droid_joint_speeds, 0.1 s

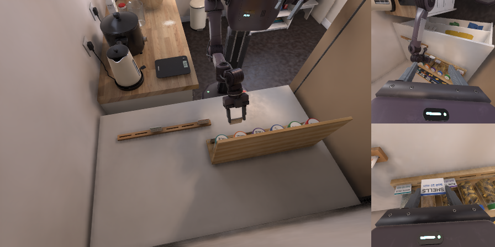R joints 35 -5 -1 81 -29 -81 22, 694 -110 102, 54 17 -82, -21 98 6, 61. L joints 151 58 -84 139 -67 35 -152, 333 68 412, 47 -45 -76, -9 83 -54, 80. Torso joints 754. Base. Camera 1157 -308 862, -49 -6 -87, -4 100 -4

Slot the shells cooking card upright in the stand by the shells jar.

[0.01, 0.05, -0.75, -0.14, 0.45, 0.44, 0.28, 0.49, 0.00, 0.00, 0.00, 0.00, 0.00, 0.00, 0.00, 0.27, 0.000, 0.000, 0.000, 0.00]
